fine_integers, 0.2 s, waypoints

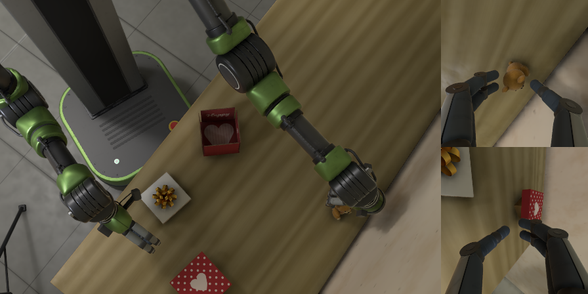R 571 -130 90, 74 28 -61, 57 22 79, 15, tips 0 -17 145, 12 15 146, -12 15 147. L 760 341 75, -7 -6 -100, 74 67 -9, 52, tips 0 35 146, 12 -34 146, -12 -34 146. Base. Camera 715 -26 1281, -21 14 -97, 54 84 1
57150,-13018,9043,13810,20146,9902,1467,0,-1652,14548,1151,1507,14623,-1151,1544,14655,76015,34139,7492,-12542,-28334,1297,5182,0,3514,14563,1152,-3378,14643,-1151,-3377,14643,0,0,0

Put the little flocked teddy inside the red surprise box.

57126,-13023,9052,13816,20149,9907,1492,0,-1633,14544,1152,1566,14666,-1151,1566,14666,76050,34134,7034,-12464,-28386,1304,5160,0,3522,14559,1152,-3355,14637,-1152,-3354,14637,-1,2,-3
